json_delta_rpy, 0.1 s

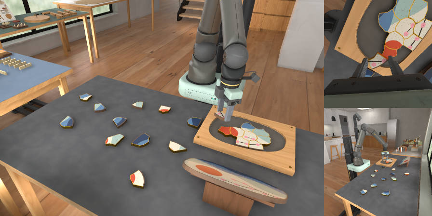R 398 205 860, 0 0 -100, 77 63 0, 54. Base. Camera 1115 303 1339, -74 -37 -56, -46 89 1

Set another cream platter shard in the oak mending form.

{"arm": {"position": {"x": 6.7, "y": 26.2, "z": 0.2}, "rotation": {"roll": 0.1, "pitch": 0.1, "yaw": 8.1}, "grip": 0.40}}
